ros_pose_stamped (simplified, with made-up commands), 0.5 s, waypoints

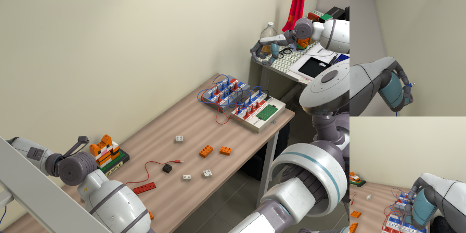R 636 -397 272, -1 57 -82, 100 1 0, 7, tips 25 39 133, 26 77 135, 9 54 93. L 748 800 537, 74 13 -66, -53 -51 -68, 0, tips 25 -44 133, 28 -69 136, 9 -56 78. Camera -244 1157 1560, 50 -54 -68, -74 -67 -1
right_pose: {position: {x: 0.6360, y: -0.3972, z: 0.2716}, orientation: {x: -0.671, y: -0.678, z: -0.211, w: 0.213}}
right_gripper: {position: 0.0068}
right_thumb: {thumb_x: 0.0245, thumb_y: 0.0387, thumb_z: 0.1329}
right_index: {index_x: 0.0264, index_y: 0.0775, index_z: 0.1354}
right_middle: {middle_x: 0.0086, middle_y: 0.0543, middle_z: 0.0930}
left_pose: {position: {x: 0.7482, y: 0.8002, z: 0.5372}, orientation: {x: -0.806, y: 0.427, z: -0.324, w: 0.251}}
left_gripper: {position: 0.0000}
left_thumb: {thumb_x: 0.0252, thumb_y: -0.0436, thumb_z: 0.1334}
left_index: {index_x: 0.0276, index_y: -0.0688, index_z: 0.1359}
left_middle: {middle_x: 0.0090, middle_y: -0.0560, middle_z: 0.0784}

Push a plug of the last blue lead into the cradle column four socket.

right_pose: {position: {x: 0.6362, y: -0.3972, z: 0.2716}, orientation: {x: -0.671, y: -0.678, z: -0.211, w: 0.213}}
right_gripper: {position: 0.0070}
right_thumb: {thumb_x: 0.0245, thumb_y: 0.0379, thumb_z: 0.1333}
right_index: {index_x: 0.0264, index_y: 0.0773, index_z: 0.1355}
right_middle: {middle_x: 0.0086, middle_y: 0.0544, middle_z: 0.0932}
left_pose: {position: {x: 0.7444, y: 0.6761, z: 0.5526}, orientation: {x: -0.762, y: 0.491, z: -0.325, w: 0.268}}
left_gripper: {position: 0.0001}
left_thumb: {thumb_x: 0.0264, thumb_y: -0.0526, thumb_z: 0.1294}
left_index: {index_x: 0.0295, index_y: -0.0607, index_z: 0.1306}
left_middle: {middle_x: 0.0090, middle_y: -0.0555, middle_z: 0.0781}
